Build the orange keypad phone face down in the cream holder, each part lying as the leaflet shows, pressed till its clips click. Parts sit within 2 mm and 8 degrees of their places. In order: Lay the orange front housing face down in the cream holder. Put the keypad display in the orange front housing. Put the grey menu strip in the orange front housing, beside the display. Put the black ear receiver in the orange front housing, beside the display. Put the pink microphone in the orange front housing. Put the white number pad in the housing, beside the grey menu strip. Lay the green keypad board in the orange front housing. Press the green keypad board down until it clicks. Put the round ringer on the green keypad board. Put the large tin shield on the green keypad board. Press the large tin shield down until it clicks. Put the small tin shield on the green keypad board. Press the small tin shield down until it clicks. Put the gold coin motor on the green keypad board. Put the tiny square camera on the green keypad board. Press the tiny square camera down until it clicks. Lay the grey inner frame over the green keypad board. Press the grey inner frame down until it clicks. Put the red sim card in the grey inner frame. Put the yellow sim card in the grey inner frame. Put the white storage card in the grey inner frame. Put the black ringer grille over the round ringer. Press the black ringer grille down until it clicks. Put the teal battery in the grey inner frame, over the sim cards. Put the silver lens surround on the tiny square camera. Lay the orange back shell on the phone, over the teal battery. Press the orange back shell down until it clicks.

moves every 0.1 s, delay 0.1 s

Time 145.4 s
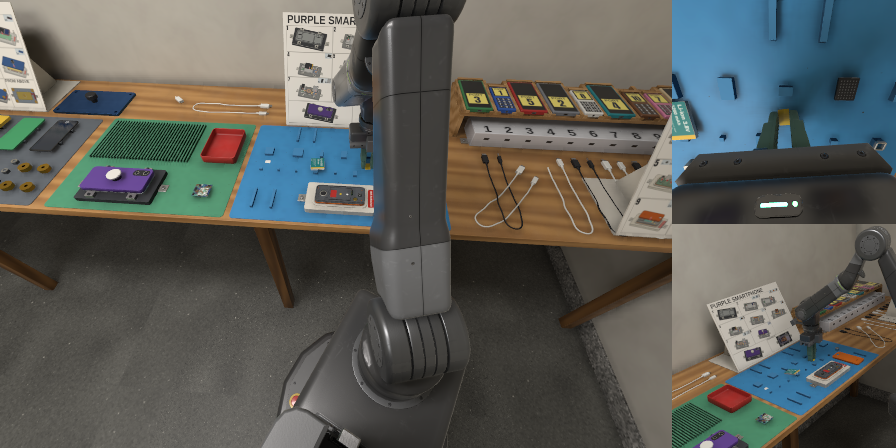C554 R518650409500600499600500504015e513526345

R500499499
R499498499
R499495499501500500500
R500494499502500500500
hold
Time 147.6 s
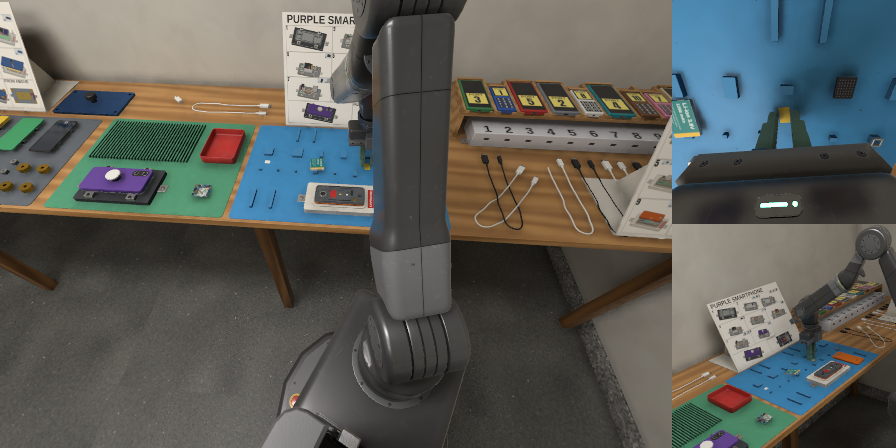C554 R518649408500600499600500504017e513525343

R501502499
R501504499501500500500
R501505498
R500505498
R500505499
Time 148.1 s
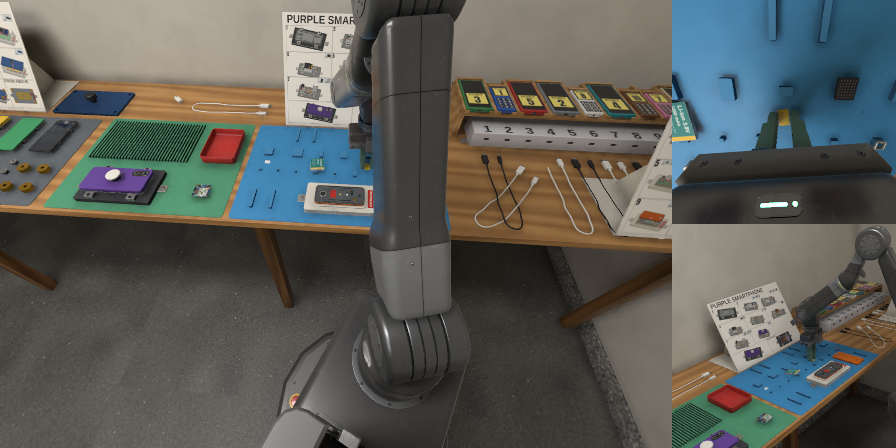C554 R518651408500600500600500504017e513525344

R500508499
R500511499
R500514499500500500497
hold
R500515499
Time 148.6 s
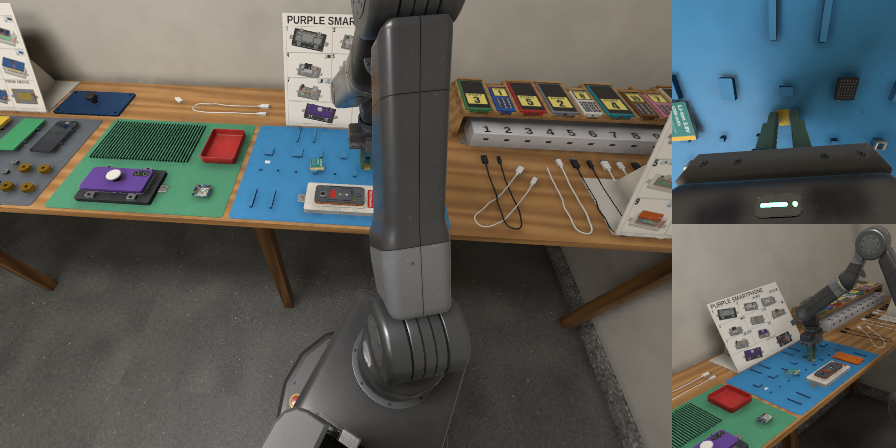C554 R518651409500600500600500504017e513526345

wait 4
R499515499
R497515499
R496515499
hold
R496515499
R496514499
R498511499499500500500
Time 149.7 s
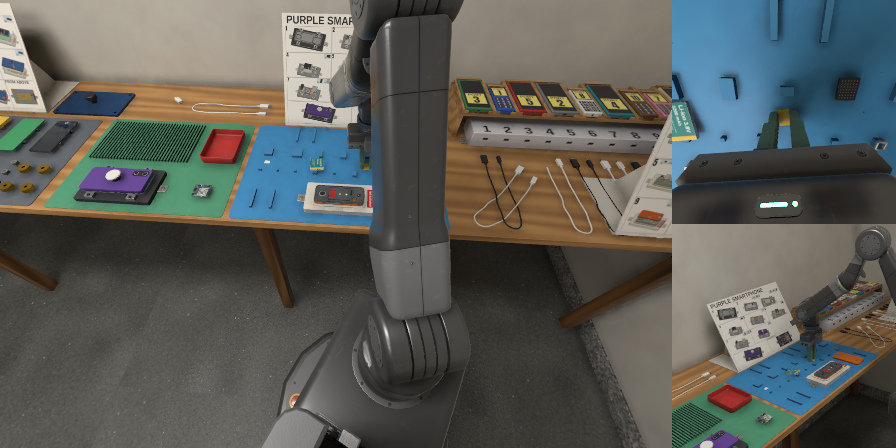C554 R517651409500600500600500504015e512526345

R499508499498500500500
R500504499498500500500
R500501499498500500500
R501499499
R501498499
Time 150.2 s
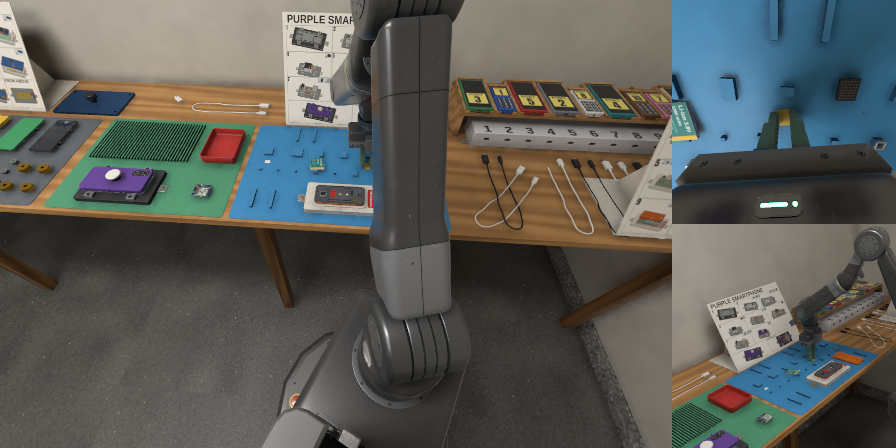C554 R518650408500600497600500504015e513526344

R501495499
R501494499501500500500
hold
R500498498501500500500
R500499499
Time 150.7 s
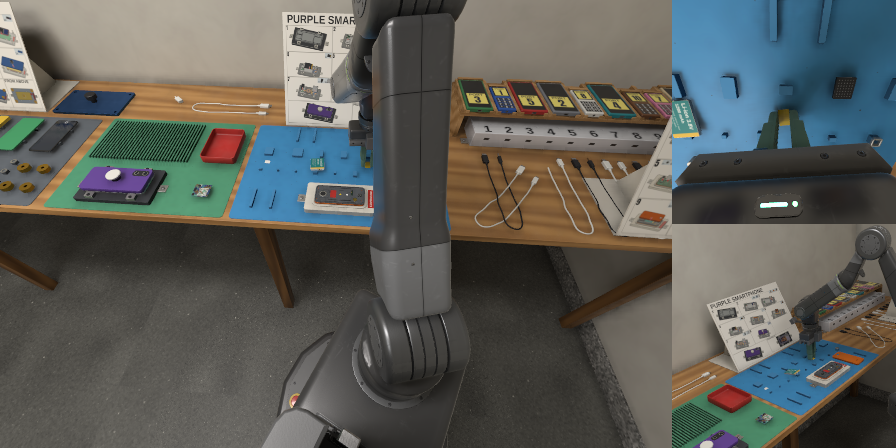C554 R518649408500600498600500504015e513525343

hold
hold
hold
R500492499
R500485498
R497482493500501500500
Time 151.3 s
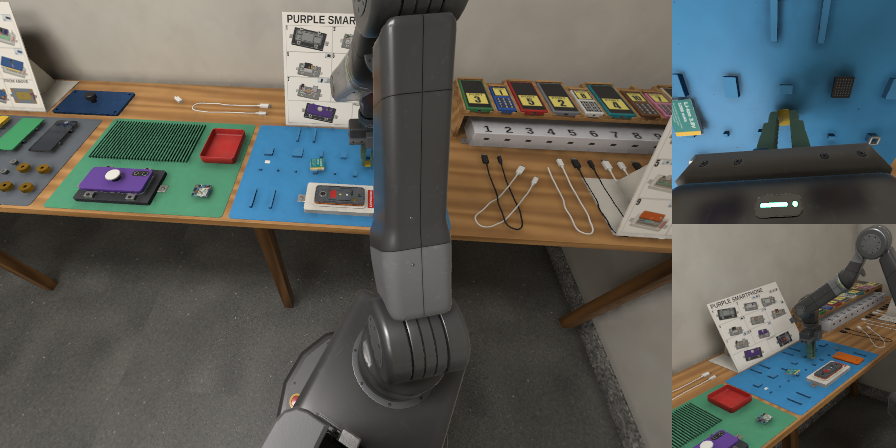C554 R518646408500600498600500504015e513524341

R494485488500502500500
R489486481501503500500
R486488475501503500500
R483490471500503500500
R483494470500503500500
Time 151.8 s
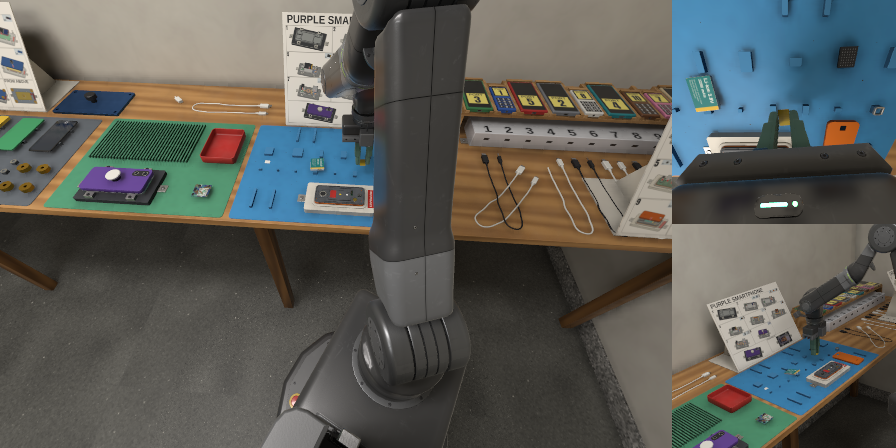C554 R512639398501600499600499499015e512518330

R483497471
R483500471500502501500
R483503470500503501500
R483505471501503500500
R487506477500503500500
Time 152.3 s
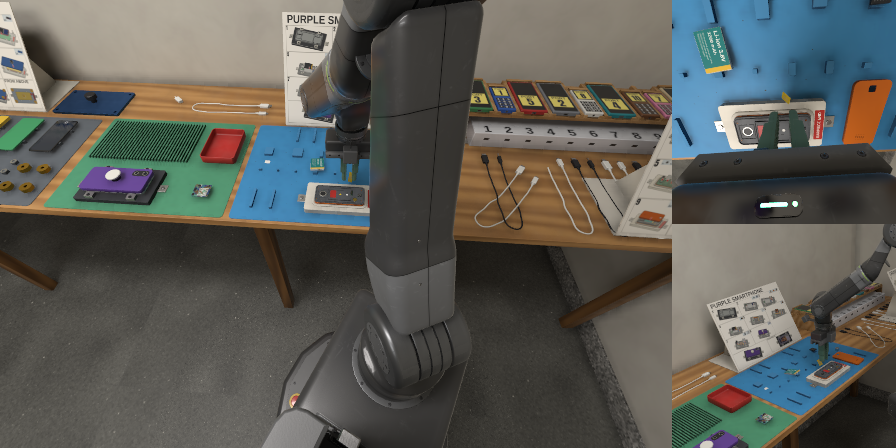C554 R502640383501600500600499495014e509513320

R494504488
R499501497
hold
hold
R501495499
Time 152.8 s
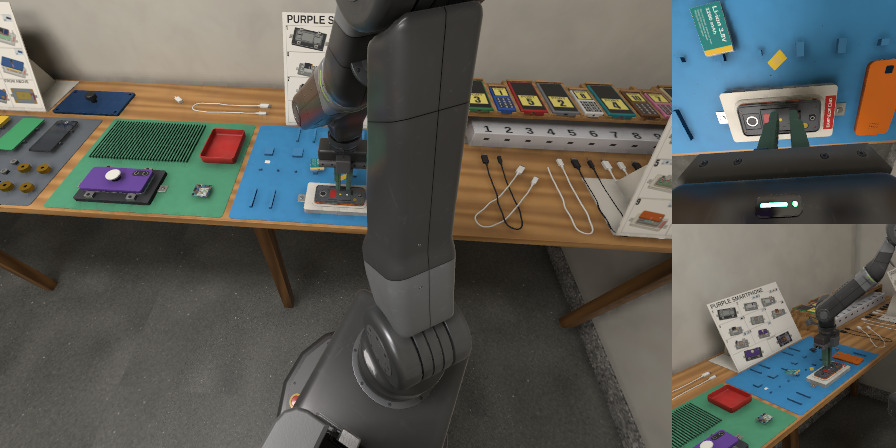C554 R500641380500600500600500493014e509513319

R501489499500501500500
R501483503500507500500
R501479509500516500506
R502484521500525500500
R503493532500531500500
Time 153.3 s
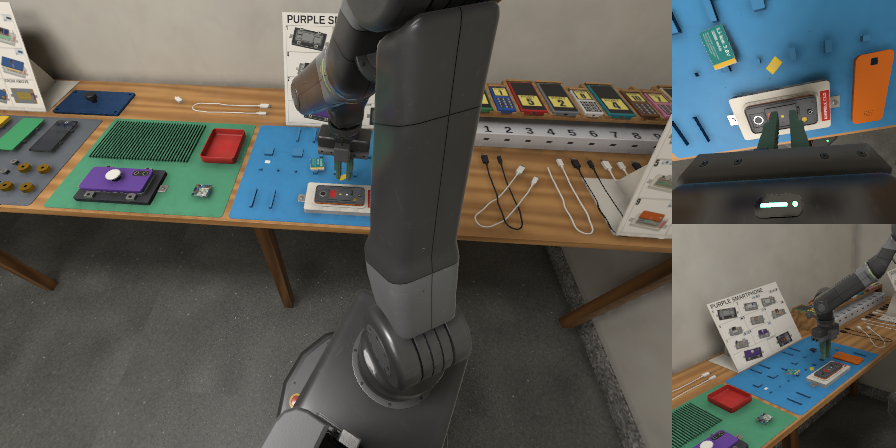C554 R501632385500600500596500471014e510512317

R502510534500534500500
R502525529501535500500
R502531519501531500500
R501528510501524500500
R501520503501517501500
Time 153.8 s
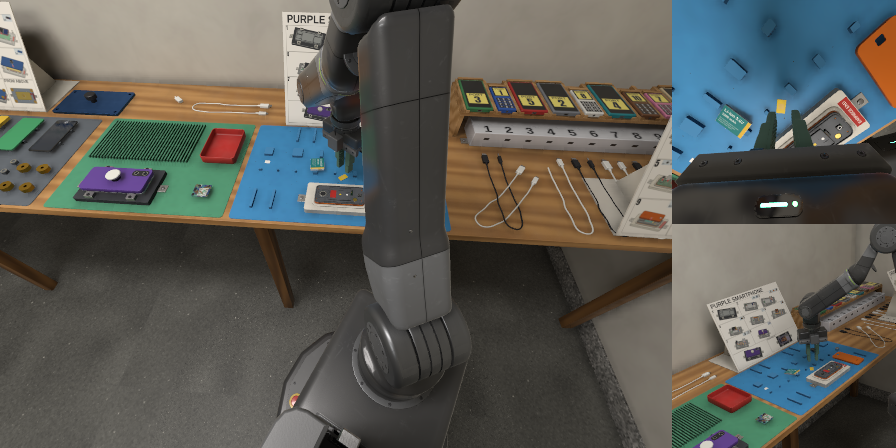C554 R502644398500600500565499424020e507519332

R501513501500512501500
R501507500500507500500
R500504500
hold
hold
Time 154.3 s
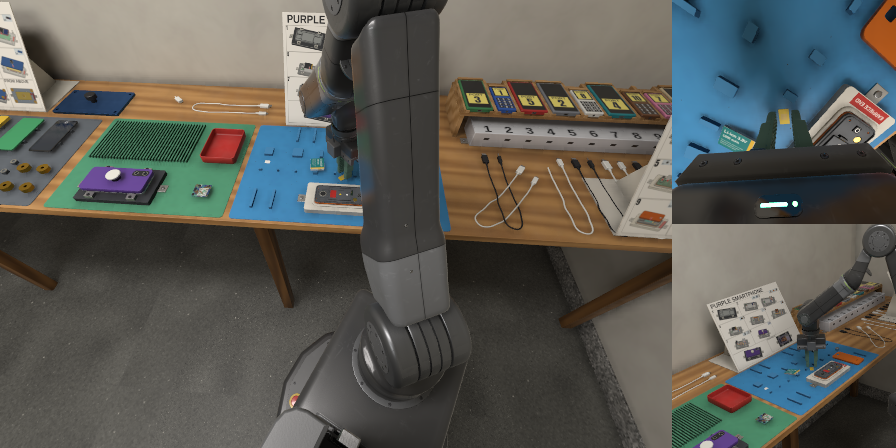C554 R502648398500600500555500417020e506521336

R500502499
R500505498501499500500
R500505499
R500504499
R500503499
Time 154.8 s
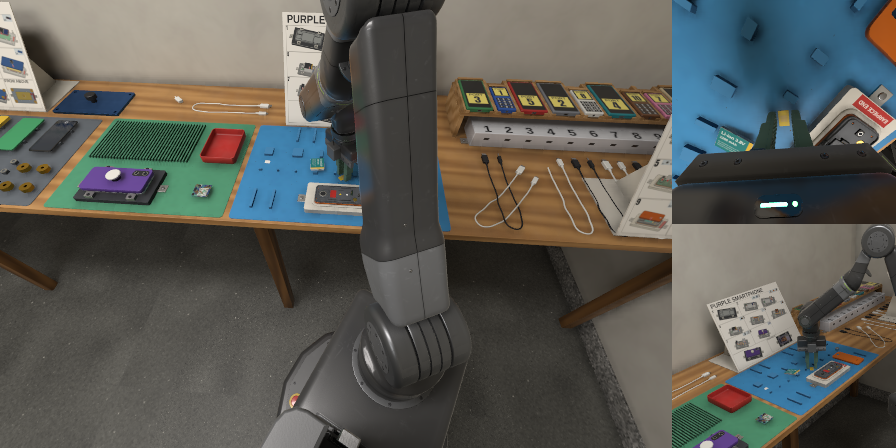C554 R502650398500600500556500417020e505522337

R500502499
R500501499500500500493
hold
hold
hold
hold
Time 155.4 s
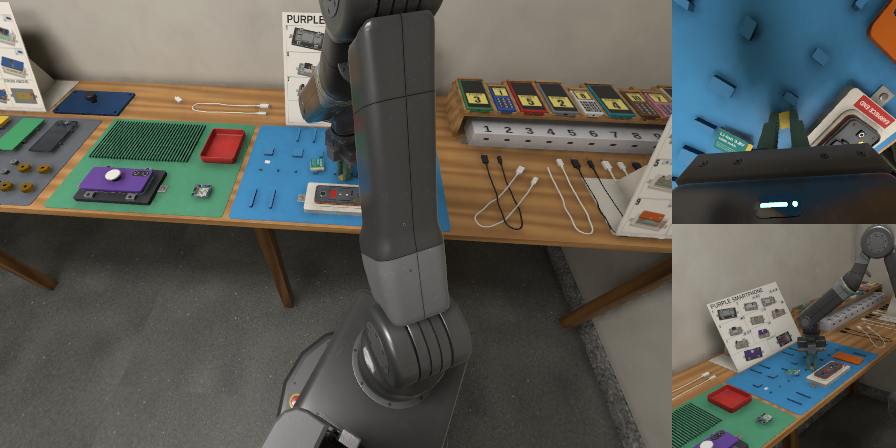C554 R501650398500600500556500417013e505522337

hold
hold
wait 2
R501500499500500501495
hold
hold
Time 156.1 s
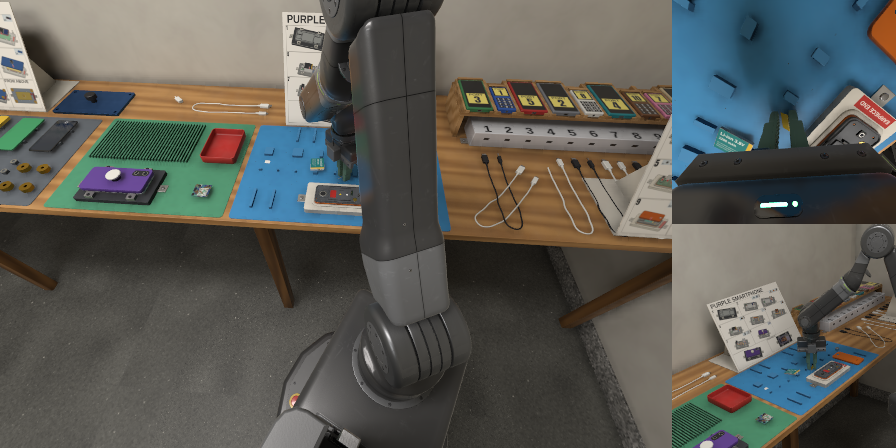C554 R501650398500600500556500417013e505522337

hold
hold
R500500500
R500500500500500500494
hold
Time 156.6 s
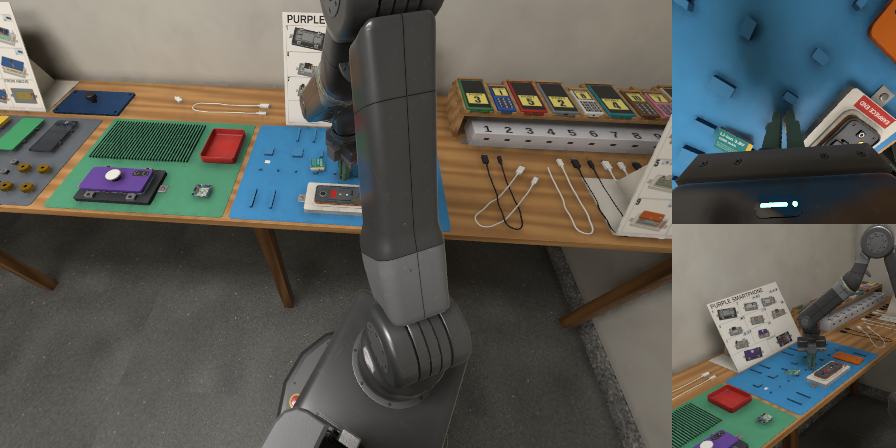C554 R501650398500600500556500417000e505522337

hold
R501498499
R501496499
R500493499
R500492499
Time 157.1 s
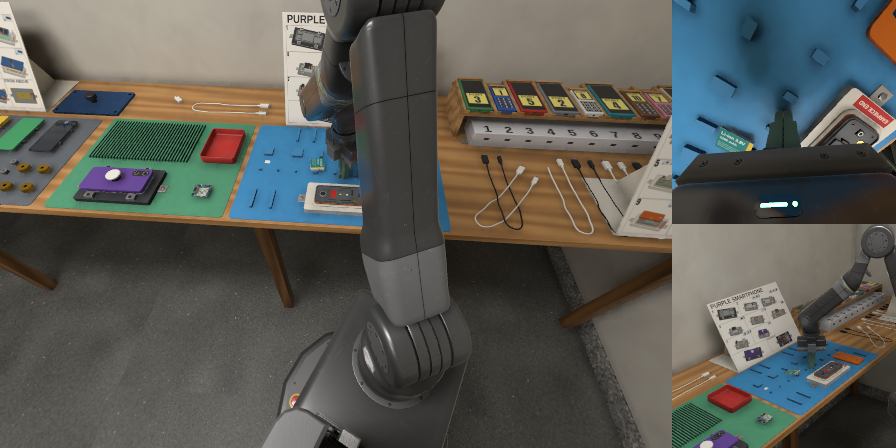C554 R501649398500600500556500417000e506522336

R500494499
hold
hold
hold
R501496499
R501492499500499500500
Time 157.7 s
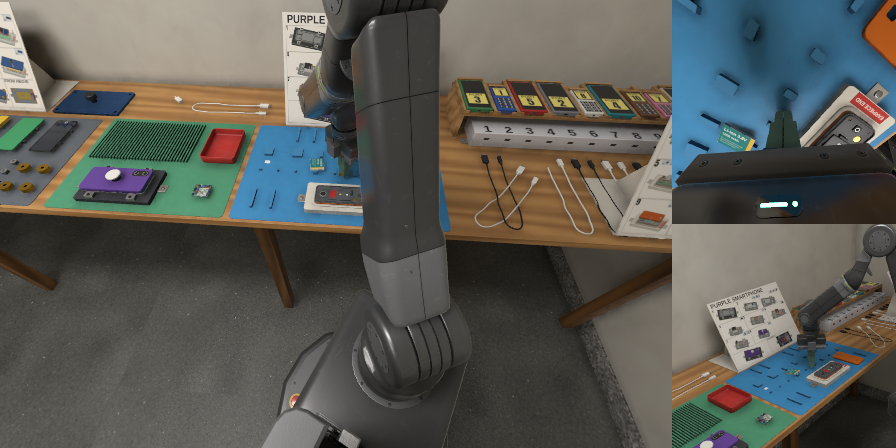C554 R501647398500600500556500417000e506521335

R500487495500492501500
R498484490501483502500
R496484481501474503500
R495486474501468504500
R494491469502465505500
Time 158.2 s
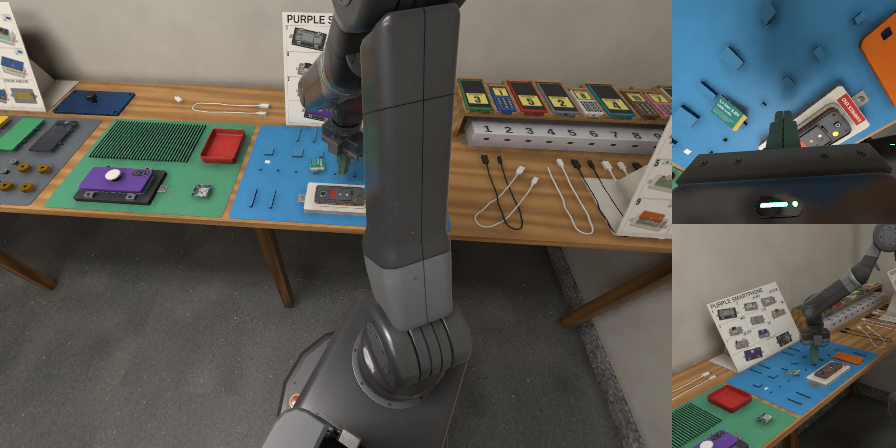C554 R500640391495600500582504442000e509516325

R494497469503466505500
R495503473503471504500
R496506480502477503500
R498507487501484502500
R499506492501490501500
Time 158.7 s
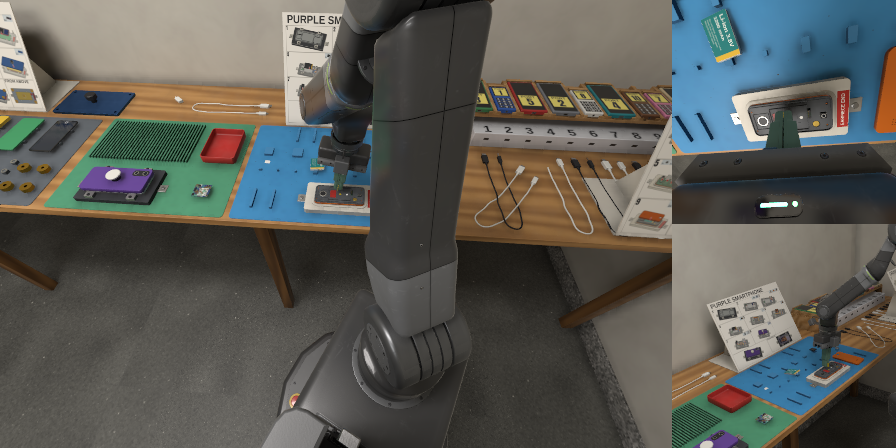C554 R497641379488599501599512487000e510513318

R500504496501495500500
R500502498500498500500
hold
hold
hold
R501500500
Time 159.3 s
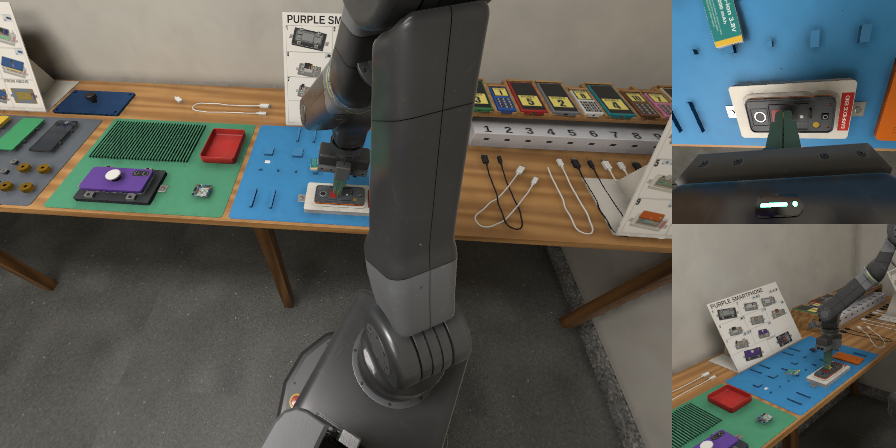C554 R497643378488599501599512492000e510513319

hold
R501501500
R501502500
R501502499
hold
hold
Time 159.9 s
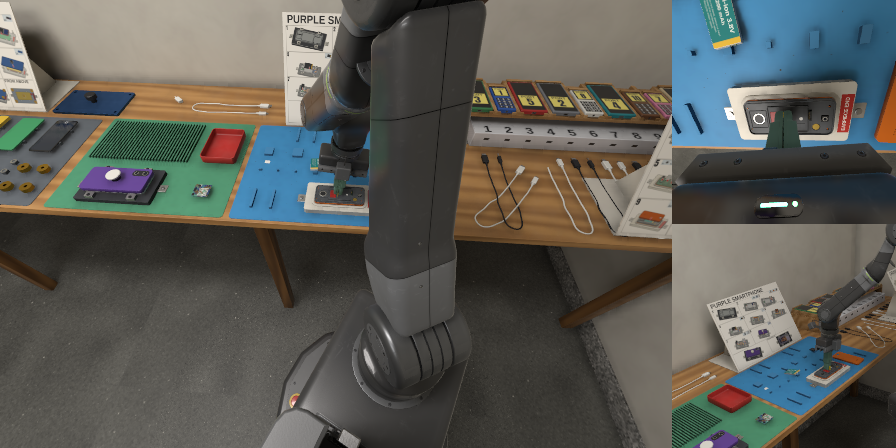C554 R497644378488599501599512492000e509513320

hold
R500499500500500500510
R500499500500500500507
hold
R501500499
hold
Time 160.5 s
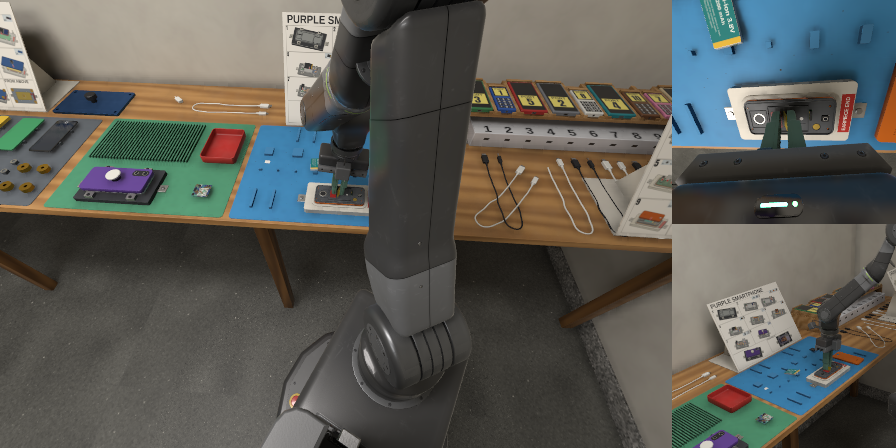C554 R497644378488599501599512492004e509513320

hold
hold
hold
R501499499500500494500
R501499499500500488514
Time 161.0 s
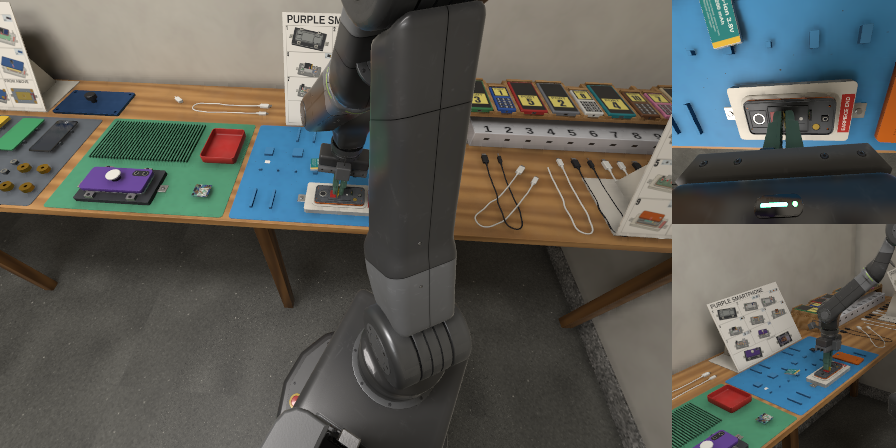C554 R497644378489599501599511492004e509513319

R500500499500500490500
hold
hold
R501499499
R502499499
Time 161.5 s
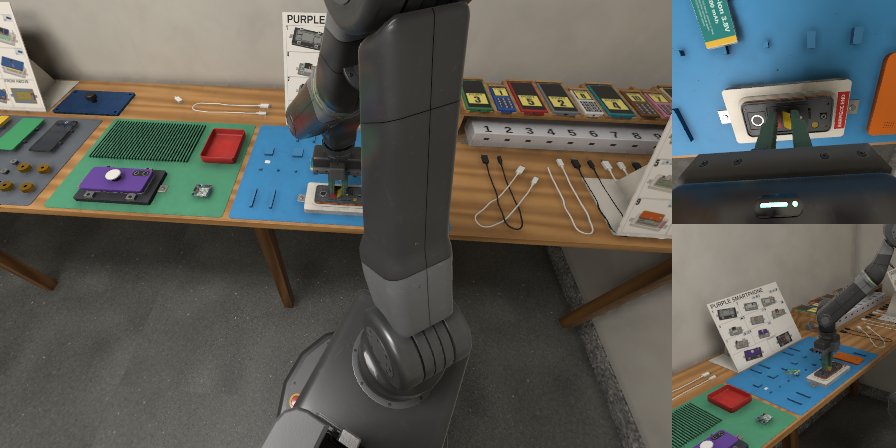C554 R497644378500600500600500492018e506514320

R503499499
R503500499
hold
hold
hold
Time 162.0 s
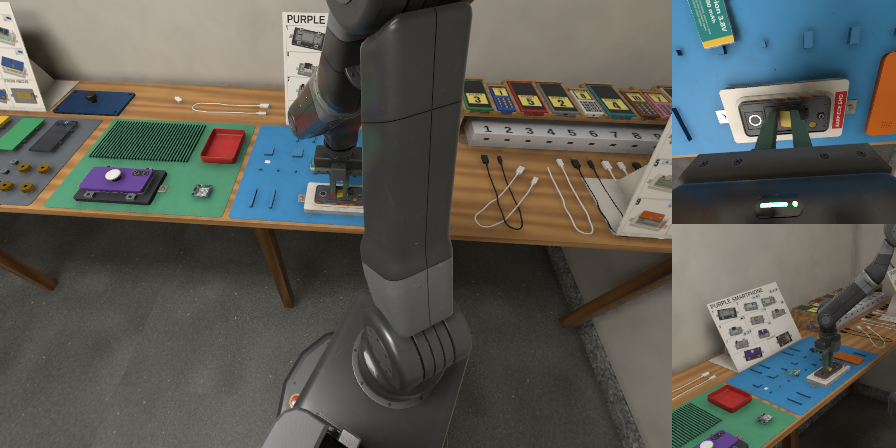C554 R498644378500600500600500492018e507514320

hold
hold
R500500500
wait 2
R501499500
hold
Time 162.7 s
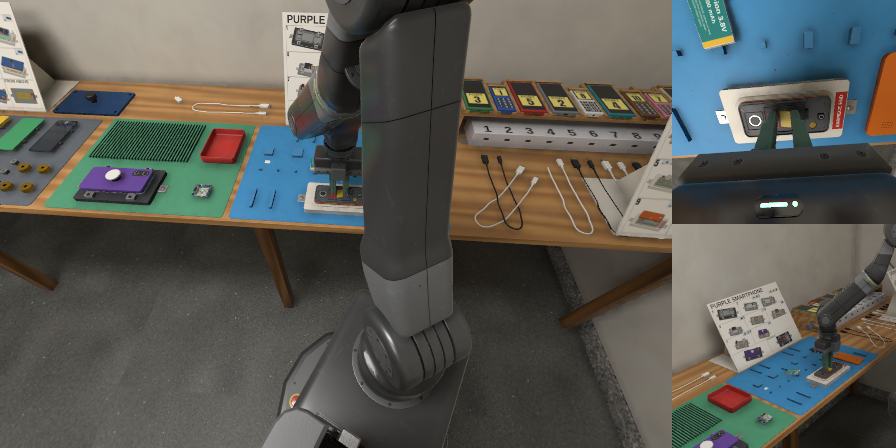C554 R498644378500600500600500492018e507514320

hold
hold
R502500499
R503499499
hold
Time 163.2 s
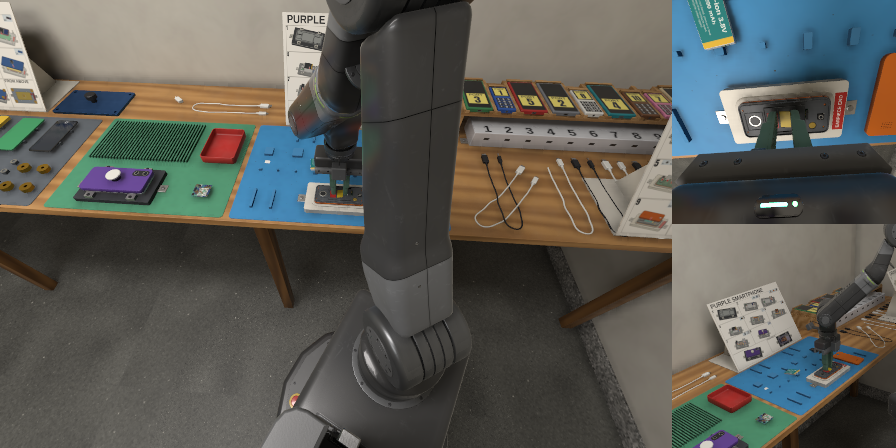C554 R498644378500600500600500492018e507514320

hold
hold
R499500498
R498500496
R498500497
R499501498
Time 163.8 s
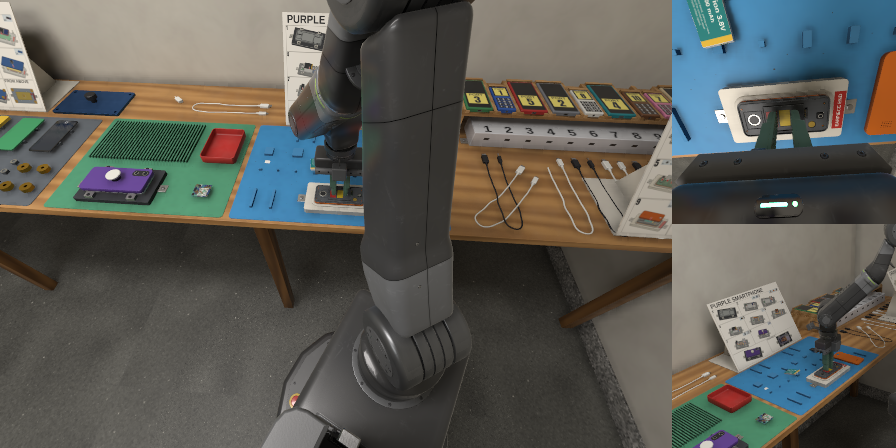C554 R498644377500600500600500492018e507513319

R500501500
hold
hold
R501500501
hold
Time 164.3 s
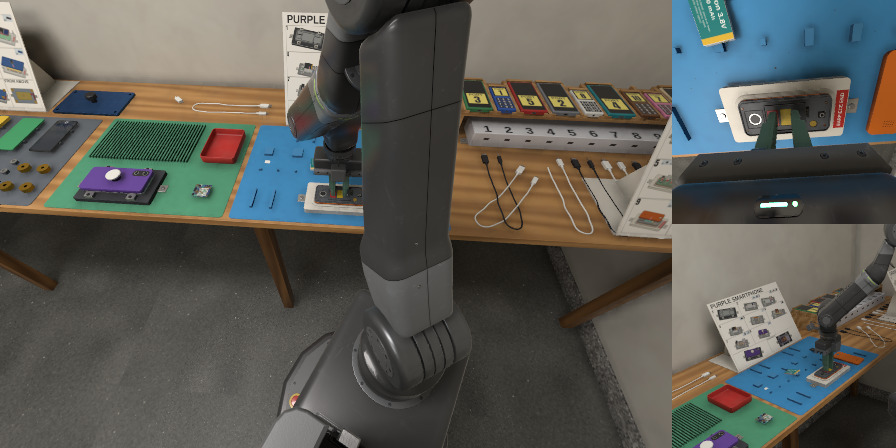C554 R498644378500600500600500492018e507514320

hold
R501498499
R501496499
hold
R500498500
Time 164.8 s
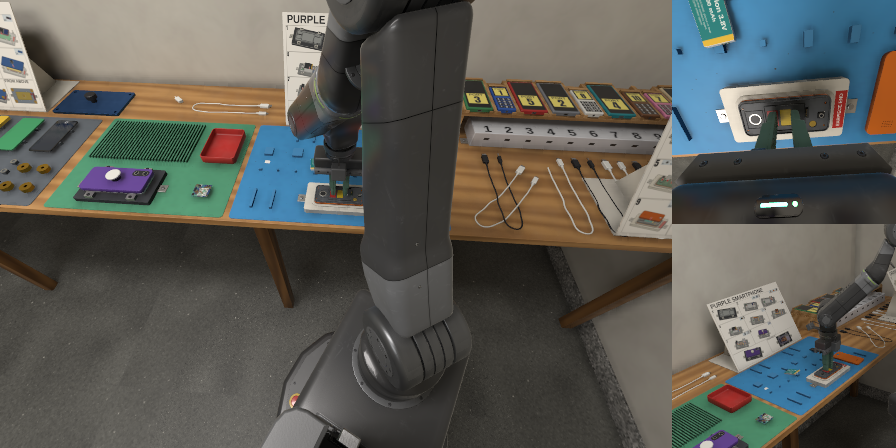C554 R498643378500600500600500492018e507513319

hold
hold
R501494499
R500488500500499500500
R492485505500492500500
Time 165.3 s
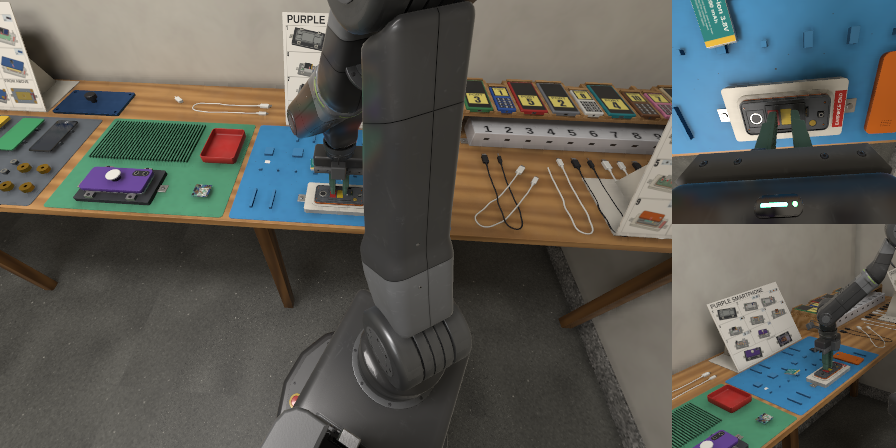C554 R498641378500600500600500492018e508513317

R482486512500484500497
R471488519500476500500
R464490524500471500500
R461494527500469500500
R461497528500468501500
